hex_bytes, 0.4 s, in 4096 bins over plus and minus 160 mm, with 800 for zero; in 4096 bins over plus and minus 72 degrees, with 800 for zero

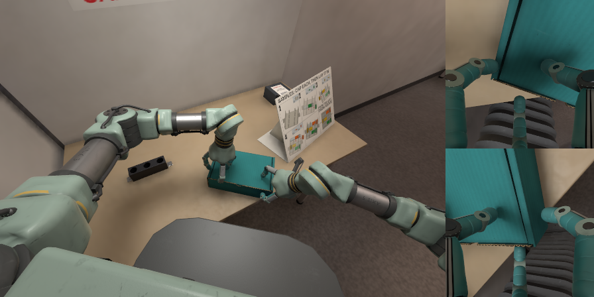R 169 592 318, -29 87 40, 40 49 -77, 64, tips 0 -40 146, 34 20 146, -34 20 146. L -15 572 371, -11 99 -9, 79 14 59, 63, tips 0 39 147, 34 -20 146, -34 -20 146. Base. Camera 666, 0 76 64, 100 0 0

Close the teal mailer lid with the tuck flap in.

8E87718467F97D97C18D9800800800800800800800800800800800800800800800898800800800800800800800800800800800800
